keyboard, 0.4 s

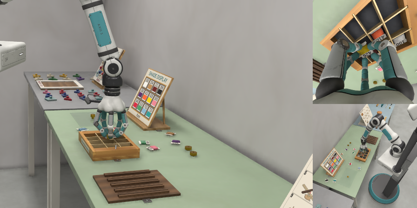R -145 465 1561, 1 100 -1, 93 0 37, 34, tips 0 -25 145, 24 -8 146, 15 21 145, -14 20 145, -22 -8 146. Base. Camera 1394, 1 21 98, 100 -6 0

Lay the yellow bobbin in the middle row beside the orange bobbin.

> a2 f5 w3 x2 thumb 0 -2 0 index 2 0 1 middle 2 2 1 ring -1 1 0 little -1 0 1
